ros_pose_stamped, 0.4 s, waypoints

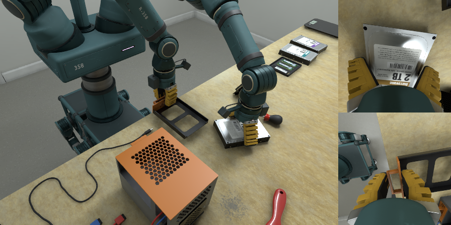R 472 40 46, 6 0 -100, 100 0 6, 25. L 720 145 16, 0 0 -100, -85 52 0, 87. Camera 921 -367 557, -52 50 -69, 67 74 3
right_pose: {position: {x: 0.4716, y: 0.0398, z: 0.0465}, orientation: {x: 0.708, y: 0.706, z: 0.019, w: 0.021}}
right_gripper: {position: 0.0249}
left_pose: {position: {x: 0.7203, y: 0.1447, z: 0.0156}, orientation: {x: -0.490, y: 0.871, z: -0.001, w: 0.001}}
left_gripper: {position: 0.0872}

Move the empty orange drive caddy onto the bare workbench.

right_pose: {position: {x: 0.4641, y: 0.0571, z: 0.0239}, orientation: {x: 0.708, y: 0.706, z: 0.019, w: 0.020}}
right_gripper: {position: 0.0180}
left_pose: {position: {x: 0.7200, y: 0.1449, z: 0.0126}, orientation: {x: -0.168, y: 0.986, z: -0.001, w: 0.002}}
left_gripper: {position: 0.0870}
